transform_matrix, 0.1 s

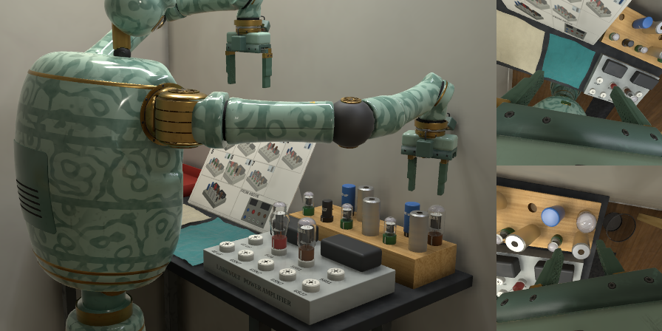R 592 -414 208, 1 2 -100, 37 -93 -2, 54. L 443 34 414, 1 0 -100, 14 -99 0, 110. Base. Camera -636 -1342 624, 60 76 -24, 79 -62 0
right matrix: 0.929 0.370 0.008 0.592 0.370 -0.929 0.019 -0.414 0.014 -0.015 -1.000 0.208; gripper: 0.054
left matrix: 0.990 0.143 0.006 0.443 0.143 -0.990 -0.003 0.034 0.005 0.003 -1.000 0.414; gripper: 0.110
base: 0.000 0.000 0.000

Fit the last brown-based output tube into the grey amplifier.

right matrix: 0.960 0.280 0.010 0.615 0.280 -0.960 0.006 -0.422 0.011 -0.003 -1.000 0.202
left matrix: 0.990 0.143 0.005 0.443 0.143 -0.990 -0.003 0.034 0.004 0.004 -1.000 0.414
